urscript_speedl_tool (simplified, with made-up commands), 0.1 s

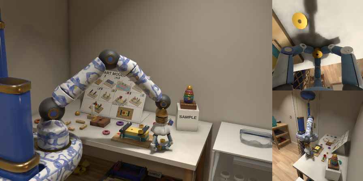R 145 704 1324, -1 100 0, 35 1 -94, 23, tips 0 -20 133, 16 9 134, -17 10 133. Base. Camera 708, 1 29 96, 100 -4 0

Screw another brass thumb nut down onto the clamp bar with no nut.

speedl(in_tool([0.000, 0.000, 0.000, 0.00, 0.00, 0.00]), a=5)
rq_move(240)
set_thumb([0.000, 0.000, 0.000])
set_index([-0.015, -0.005, -0.017])
set_middle([-0.002, 0.002, -0.010])
set_base([0.000, 0.000, 0.00])
